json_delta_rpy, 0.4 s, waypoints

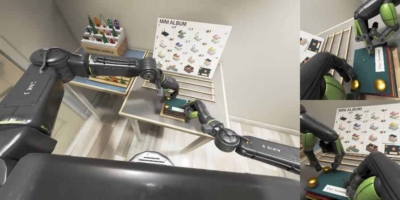R 378 -135 64, 38 65 -66, 91 -17 37, 0, tips 21 44 80, 17 48 124, 6 44 74, -10 40 66, -22 39 60. L 433 -63 74, 1 1 -100, -34 94 0, 25, tips 15 -27 124, 24 -67 126, 6 -67 125, -9 -40 66, -21 -39 59. Base. Head 5 57. Camera 91 5 547, 55 5 -84, 9 -100 0

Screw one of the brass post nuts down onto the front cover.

{"right": {"position": {"x": -0.1, "y": -0.2, "z": -2.8}, "rotation": {"roll": -0.2, "pitch": 0.3, "yaw": -0.1}, "thumb": {"thumb_x": 0.0, "thumb_y": 0.1, "thumb_z": 0.1}, "index": {"index_x": -0.9, "index_y": 2.7, "index_z": 0.8}, "middle": {"middle_x": 0.0, "middle_y": 0.0, "middle_z": -0.1}, "ring": {"ring_x": 0.0, "ring_y": 0.0, "ring_z": -0.1}, "little": {"little_x": -0.1, "little_y": -0.1, "little_z": 0.3}}, "left": {"position": {"x": -0.8, "y": -0.4, "z": 0.0}, "rotation": {"roll": -0.4, "pitch": 0.3, "yaw": 37.5}, "thumb": {"thumb_x": 0.0, "thumb_y": -0.4, "thumb_z": 0.0}, "middle": {"middle_x": 0.0, "middle_y": -0.1, "middle_z": 0.0}, "ring": {"ring_x": 0.0, "ring_y": 0.0, "ring_z": 0.2}, "little": {"little_x": -0.2, "little_y": -0.1, "little_z": -0.6}}}
